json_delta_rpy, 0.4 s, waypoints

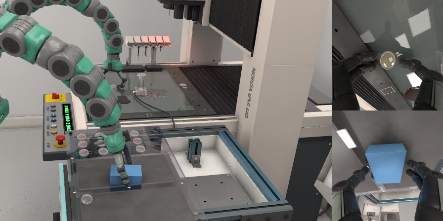R 717 -357 29, 30 2 -95, -8 100 0, 86, tips 0 -52 145, 12 51 147, -12 51 147. L 589 464 -25, 0 0 -100, 96 -28 0, 46, tips 0 32 129, 12 -31 130, -12 -31 130. Camera 787 -1480 754, 3 91 -41, 100 -1 7

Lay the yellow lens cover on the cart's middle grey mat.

{"right": {"position": {"x": -0.3, "y": 0.2, "z": -0.3}, "rotation": {"roll": -0.2, "pitch": 0.5, "yaw": -0.5}, "thumb": {"thumb_x": 0.0, "thumb_y": -0.3, "thumb_z": 0.4}, "index": {"index_x": 0.0, "index_y": 0.4, "index_z": 0.0}, "middle": {"middle_x": 0.0, "middle_y": 0.4, "middle_z": 0.0}}, "left": {"position": {"x": 0.2, "y": -0.2, "z": -1.5}, "rotation": {"roll": 0.0, "pitch": -0.2, "yaw": 0.4}, "grip": 0.27, "thumb": {"thumb_x": 0.0, "thumb_y": -7.0, "thumb_z": 0.0}, "index": {"index_x": 0.0, "index_y": 5.1, "index_z": 0.0}, "middle": {"middle_x": 0.0, "middle_y": 5.1, "middle_z": 0.0}}}
